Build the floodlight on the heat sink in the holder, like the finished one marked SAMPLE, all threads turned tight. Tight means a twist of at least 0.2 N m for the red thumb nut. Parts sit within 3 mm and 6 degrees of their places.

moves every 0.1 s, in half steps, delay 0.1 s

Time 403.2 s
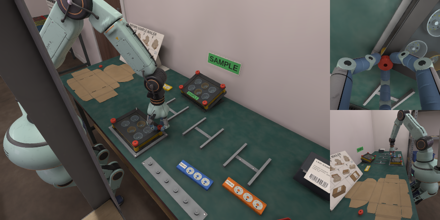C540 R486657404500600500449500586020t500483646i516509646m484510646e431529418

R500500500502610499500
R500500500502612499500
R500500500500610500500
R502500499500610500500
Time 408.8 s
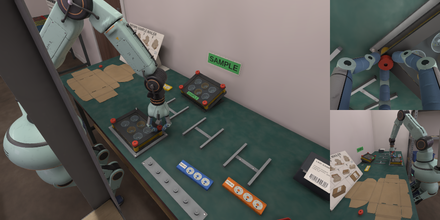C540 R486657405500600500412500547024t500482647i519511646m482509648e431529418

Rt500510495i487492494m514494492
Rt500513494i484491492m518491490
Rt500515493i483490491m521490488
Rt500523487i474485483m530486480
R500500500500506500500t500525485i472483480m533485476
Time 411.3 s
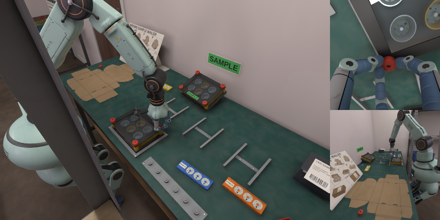C540 R485658404499600500519500598015t500489644i512520644m488495642e431529418

Rt500518489i477466476m526510489
Rt500509495i487482491m512501495
R500502500t500499500i498501500m500499500
Rt500498500i500503500m498500500
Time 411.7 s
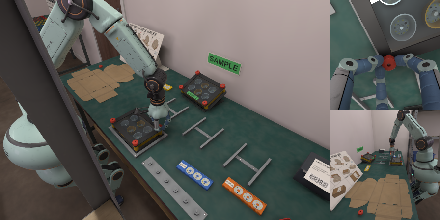C540 R486657404500600500519500598016t500489644i515518645m488497642e431529418

Rt500496500i501503500m497502500
Rt500496500i502503500m497502500
Rt500497500i502502500
Ri502502500
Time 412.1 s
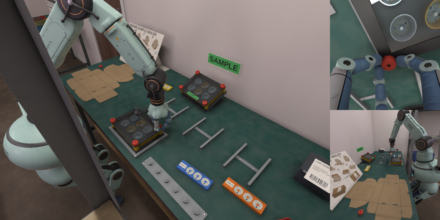C540 R485657404500600500518500598022t500485644i516521645m484497642e431529418

Ri502502500
R503500501
R504496505499500498500i502502501
R504496505499470498500t500498500i502501501m499502500
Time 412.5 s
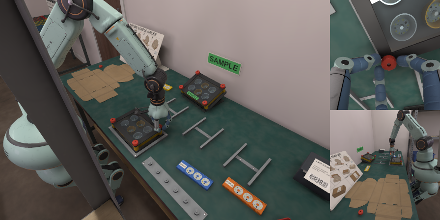C540 R486657404500600500518500598025t500483644i517522644m483498643e431529418

R503498501500426500500t500496501i501496501m497507502
R502500499498398501500t500495502i501492501m497510503
R500500500498388501500i505492501m500511503
R498500501498388501500t500501501i501492501m504505502
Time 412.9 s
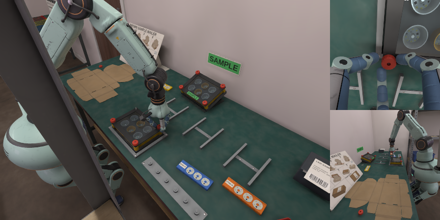C540 R486657405501600499462501592029t500479645i519518646m481505645e431529418

R500502500498388501500t500503501i499495501
R500502500500418500500t500504501m499502501
R499502498500462500500t500504500i496497500
R497502499t500505500i496497500
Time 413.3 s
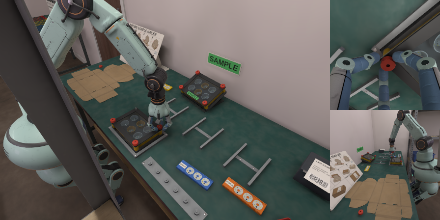C540 R487657405501600500412501547025t500482647i519512647m480508647e431529418

Rt500505500i496497500
Rt500505500i496497500m502501499
Rt500503500i501500500
Rt500510494i487492493m516492492
Rt500519488i475485483m528484483
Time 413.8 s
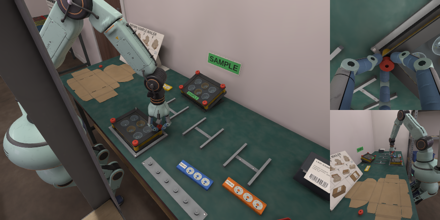C540 R486657405501600499411501546022t500486647i517510647m479511647e431529418

R500500500500512500500t500526482i467481475m535480475
R500500500500530500500t500524484i468483476m534481476
R500500500500542500500
R500498500502544499500i468487477
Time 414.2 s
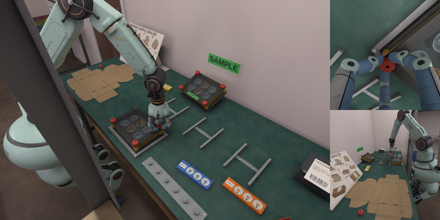C540 R486657405501600499417501555017t500489645i516506645m482510646e431529418

R500498500502544499500i467488477m532483477
R497498503500544500500t500521486i466490477m532488479
R499498503500544500500
R499498503500546500500
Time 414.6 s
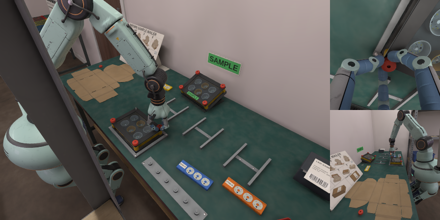C540 R486658404501600499439501579014t500490644i517504645m482505645e431529418

R500498504502546499500i465491477
R500498504502544499500
R500498504500544500500i464493477
R501498504500544500500
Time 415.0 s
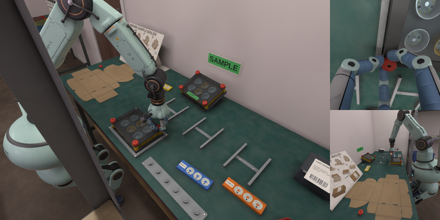C540 R486658404500600500469500595014t500490644i518502645m484507645e431529418

R502498506500544500500t501520487i463495477m531486478
R501498504502546499500
R501498508501544497500t501518488i463495476m527494482
R504498509499544498500t500519487i468489478m522497486
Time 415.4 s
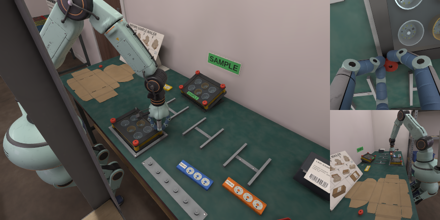C540 R486658403500600500502500600007t500492644i517502645m490496640e431529418

R506496511499544498500
R509496512501544497500t500519488i474494483m521496487
R509496512502546499500
R509496512500546500500t500520487m521496486
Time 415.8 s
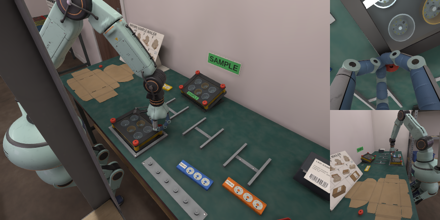C540 R485658403500600500538500592002t500493643i510494640m493496639e431529418

R509498512499544498500t500521486m522496485
R511498511501544497500t500494503i499512506m498510507
R511498511501546497500
R512500508502544499500i497512505m499510506
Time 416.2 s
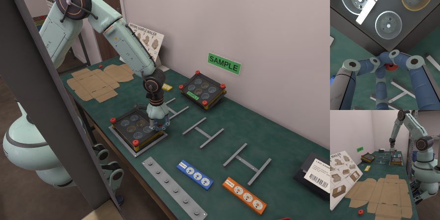C540 R485657404500600500564500577005t500491645i511492641m491495640e431529418

R511502507500544500500i494512504m504507503
R511502507499546498500i493512503m506505501
R511502507501546497500i492513503
R510502505501544497500i491513503m508504501
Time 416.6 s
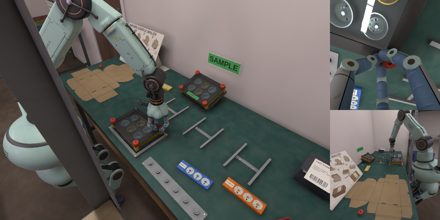C540 R485657404500600499586501552012t500486647i512489644m488498646e431529418

R512502504499544498500t500509496i486510497m513501495
R514504503499544498500t500520490i473503487m526494484
R514504503501544497500t500529482i463497474m536489471
R513502501501546497500t500528482m535490472
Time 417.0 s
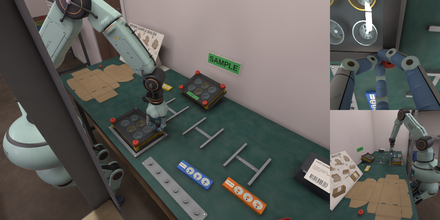C540 R485657404500600499598501521009t500488647i509489643m490495646e431529418

R516502503499546498500m531493475
R517502504499544498500t500525483
R519502506500544496500
R518502504500546496500
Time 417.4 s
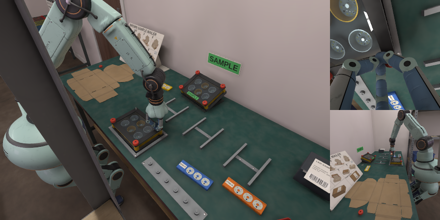C540 R484657404499600500599501488006t500490646i506487642m494495644e431529418

R520502503499538496500
R522502502499524496500
R522502500499518496500
R522502500499516496500
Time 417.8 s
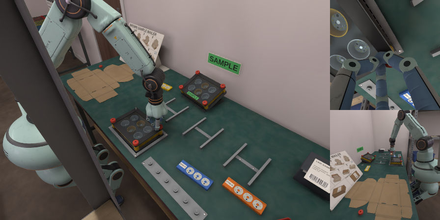C540 R483657405499600500593501462006t500490646i506487642m494495644e430528418

R523502500499516496500
R523502500500516496500
R523502500500514496500
R523502498499514496500
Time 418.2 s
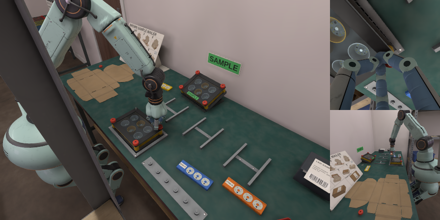C540 R483657405499600500588501452006t500490646i506487642m494495644e430528418

R523502498499516496500
R525502497499516496500
R525502497499516496500
R523502498499516496500
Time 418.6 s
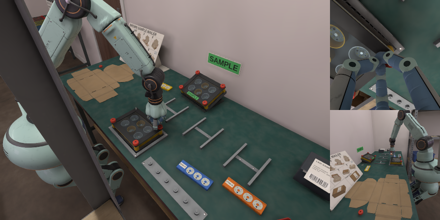C540 R483657405499600500582501443006t500490646i506487642m494494644e430528418

R519502499499524496500
R518502497499534498500
R520502497499542498500
R519502495499544496500t500499501i497515504m502508503
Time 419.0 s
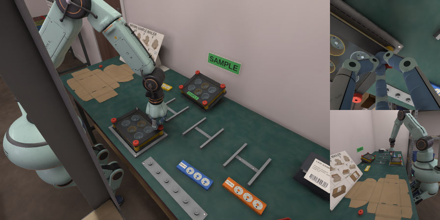C540 R484657405499600500570501429006t500490646i506487642m493494643e431528418

R519502493499544496500t500509495i484508495m513502494
R519502493499544496500t500518489i474502485m525496484
R518502491499546498500t500525483i467498475m532492474
R515502490501546497500
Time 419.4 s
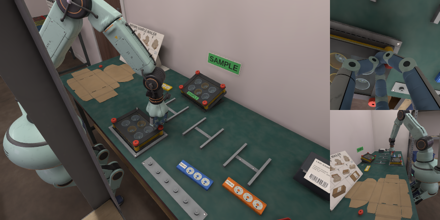C540 R484657406500600500543500410007t500490646i506487643m493493644e430528419

R515502488499544496500
R514502486499544496500
R514502486499546498500
R513502484499546498500
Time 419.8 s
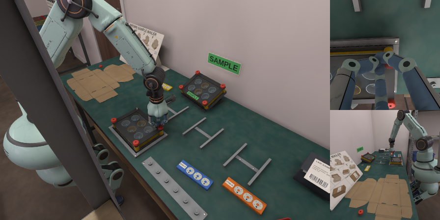C540 R485657407500600500507500400007t500490646i506487642m494492643e431529419

R511502483499544498500
R511502483499544498500
R508502482499546498500
R508502482499546498500
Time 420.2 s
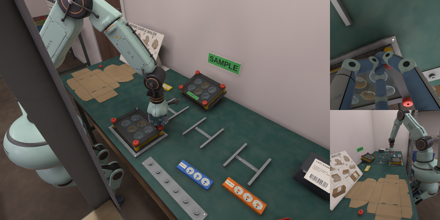C540 R485657407500600500478500402008t500490646i506487643m493492643e431529419

R506502481500546500500
R506502481500544500500
R504502482500534500500
hold
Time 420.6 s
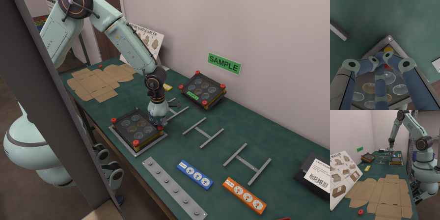C540 R486657407500600500447500415008t500489646i506487643m493492643e431529419

R501502480
hold
hold
R499502481498514501500
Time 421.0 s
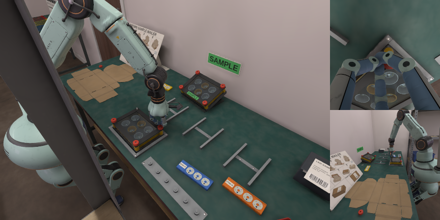C540 R486657407500600500442501419008t500490646i506487643m493492643e431529419

R499502481498532501500
R499502481500542500500
R500502483500544500500
R501502485500544500500
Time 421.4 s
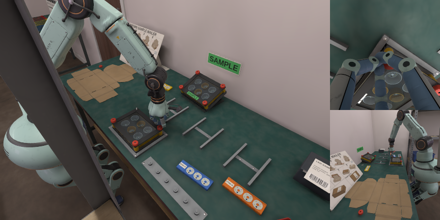C540 R486657407500600500424500435008t500490646i506487643m492493644e431529419

R497500486500546500500
R495500487500546500500
R496502489500544500500m531494476
R494502489500544500500
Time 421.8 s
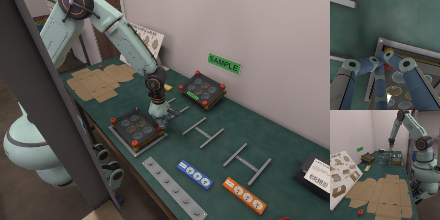C540 R487657406501600500409501460007t500490646i507487643m493492643e431529418

R494500489500544500500
R494502489500544500500
R492502490500544500500
R492502495501534502500
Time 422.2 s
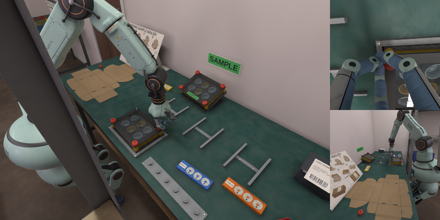C540 R487657405501600500400501491006t500490645i506488643m494492643e431529418

R492502495
hold
hold
R494500496t500523484i469494475m529491476
R497500497t500513491i478499485m519496486
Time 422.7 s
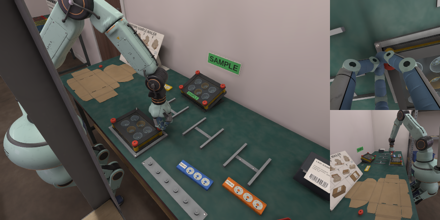C540 R488657405501600500400501506007t500491645i507487643m493492643e431529418

R494500496t500494498i499511498m498508499
R489498493498492501500t500482502i516521503m482517504
R490498495498452501500t500481503i517522504m481517505
R490498497499410503500t500485503i515518504m482518505
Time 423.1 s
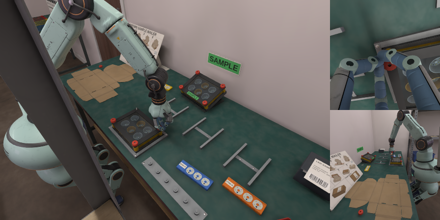C540 R487657405501600499400501504011t500487644i512492642m489493641e431529418

R496500500498390501500i511512502m488515503
R500500500498386501500i502508501m498510501
R500500500498386501500i498505500m502505500
R500500500498386501500m504501500
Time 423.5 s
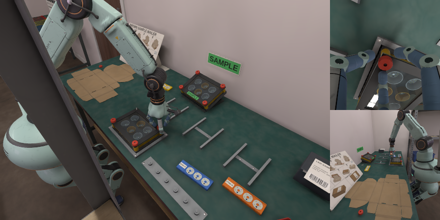C540 R486657405501600499425500434043t500472647i527511647m471513647e431529418

R500500500498384501500
R500500500499384503500
R500500500499388503500
R502500499500386500500
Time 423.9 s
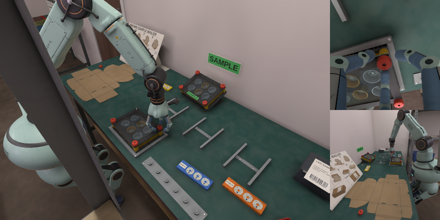C540 R486657405501600499502499400040t500472647i524514647m475514647e431529418

R500500500500386500500
R500500500498394501500
R500500500498434501500
R500500500500476500500
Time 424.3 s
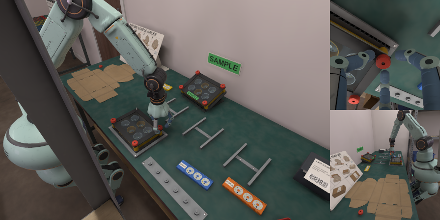C540 R486657405501600499576499435040t500472647i524514647m475514647e431529418

hold
hold
R496502500
R494502500
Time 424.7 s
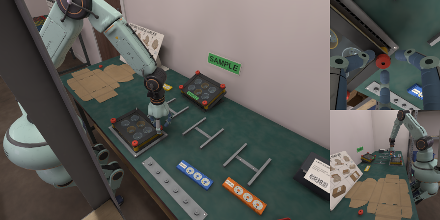C540 R486657405501600500582499443040t500472647i524514647m475514647e431529418

hold
hold
R500500500t500505500i496498500m505497500
hold
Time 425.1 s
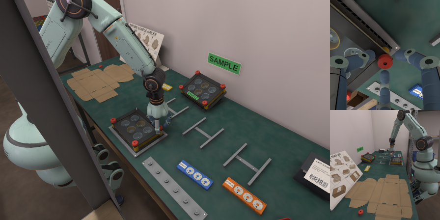C540 R485657405501600500582499443040t500472647i524514647m475514647e430528418

Rt500505500i496498500m505497500
Rt500505500i496498500m505497500
Rt500505500i496498500m505497500
Rt500505500i496497500m505497500
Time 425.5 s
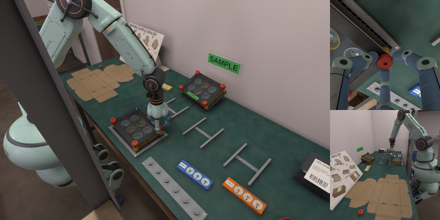C540 R485657405501600500582499443028t500479647i520512647m481511647e430528418

Rt500505500i496497500m505497500
Rt500500499i498499500m501500499
Rt500510495i488493494m513493493
Rt500519490i477487485m524486484
Rt500526485i469482477m532482476
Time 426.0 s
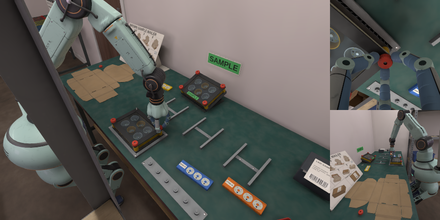C540 R485657405501600500582499443022t500481647i517510647m484509647e430528418

Rt500525486i470483478
Rm530483477
Rm530484478
Ri471481478
R501498502500502500500
R501498502500514500500
